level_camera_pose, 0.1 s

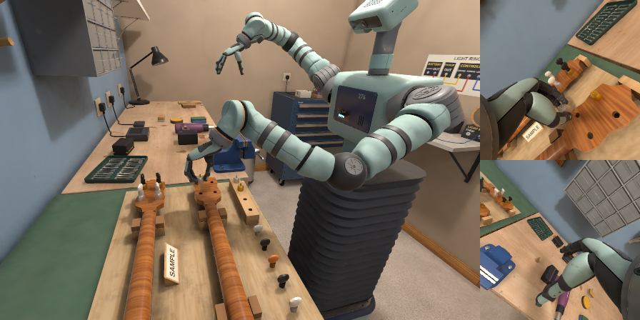R -36 65 1004, 0 100 0, -96 0 -27, 81, tips 13 -10 103, 18 89 104, 3 90 105. L -93 315 549, 0 100 0, 96 0 27, 13, tips 13 -26 104, 20 -51 105, 5 -52 105. Base. Camera 423, 2 42 91, 100 -6 0
R491516501500600500404500473081t500500500i500500500m500500500 L477579387500600500596500527013t500500500i500500500m500500500 B500500500

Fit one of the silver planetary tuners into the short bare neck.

L477579387500600500596500527000t500492498i499503499m500505498
